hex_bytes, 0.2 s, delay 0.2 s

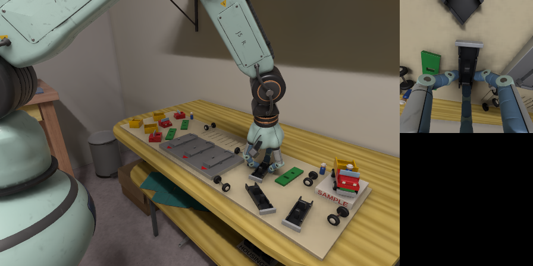R 182 358 568, 13 97 19, -48 -11 87, 24, tips 0 -23 145, 18 13 144, -13 8 143. Base. Camera 384, -1 41 91, 100 2 0

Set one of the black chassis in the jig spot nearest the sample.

7CC8216C9800800800D598007FA7F48037EE800800800800800800800
